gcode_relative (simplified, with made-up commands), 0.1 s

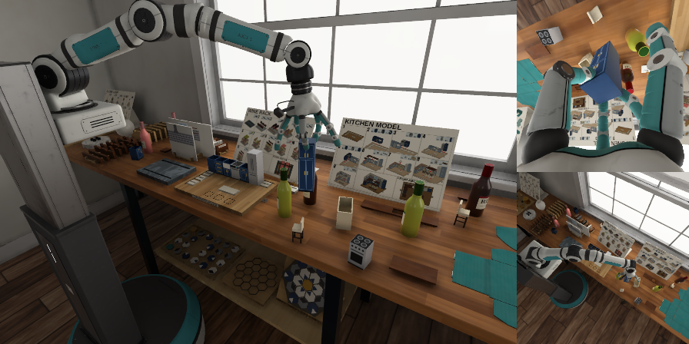R 414 -671 306, 4 -12 -99, 94 33 0, 49, tips 0 -32 147, 90 -29 145, 18 27 146, -19 27 146, -90 -29 145. Base. Camera -323 -1030 614, 71 54 -45, 58 -81 -6

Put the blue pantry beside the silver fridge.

G91 G1 X2.2 Y4.0 Z23.0 A-0.1 B0.0 C-0.3 S34.2
